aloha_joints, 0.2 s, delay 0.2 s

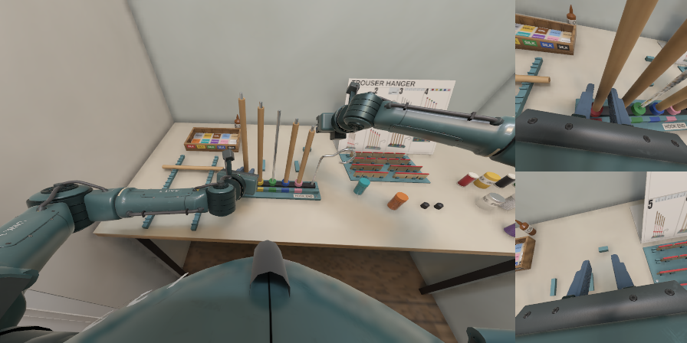R joints 92 45 -97 100 48 -59 -114, 627 -199 967, 74 3 -67, 4 -100 0, 35. L joints 58 35 -88 117 -3 -73 84, 512 59 870, 87 -17 -46, -19 -98 0, 25. Torso joints 353. Base. Head 3 46. Camera 110 4 1283, 70 3 -72, 5 -100 0
[1.011, 0.608, -1.538, 2.050, -0.058, -1.269, 1.466, 0.23, 1.606, 0.792, -1.687, 1.740, 0.831, -1.028, -1.989, 0.32, 0.353, 0.000, 0.000, 0.000, 0.049, 0.798]

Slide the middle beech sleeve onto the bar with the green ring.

[0.996, 0.639, -1.507, 2.224, 0.047, -1.508, 1.512, 0.23, 1.606, 0.792, -1.687, 1.739, 0.831, -1.028, -1.989, 0.32, 0.354, 0.000, 0.000, 0.000, 0.052, 0.796]
